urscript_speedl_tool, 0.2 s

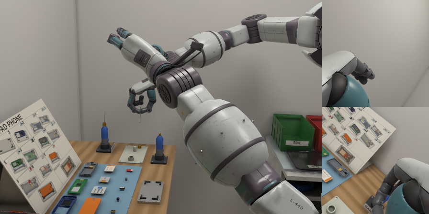R -83 449 1524, -11 99 -2, -97 -11 -19, 0, tips 24 47 132, 28 64 135, 9 56 79. L -51 115 1068, -1 0 100, 90 43 1, 119, tips 21 14 152, 30 -130 154, 6 -130 154. Base. Camera 630, 0 27 96, 100 -2 0

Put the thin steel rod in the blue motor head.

speedl(in_tool([0.137, -0.108, -0.037, -0.02, -0.01, 0.01]), a=5) # right
rq_move(254) # right
set_thumb([0.000, 0.000, 0.000]) # right
set_index([0.000, 0.000, 0.000]) # right
set_middle([0.000, 0.000, 0.000]) # right
speedl(in_tool([0.000, 0.000, 0.000, 0.00, 0.00, 0.00]), a=5) # left
rq_move(0) # left
set_thumb([0.000, 0.000, 0.000]) # left
set_index([0.000, 0.000, 0.000]) # left
set_middle([0.000, 0.000, 0.000]) # left
set_base([0.000, 0.000, 0.00])
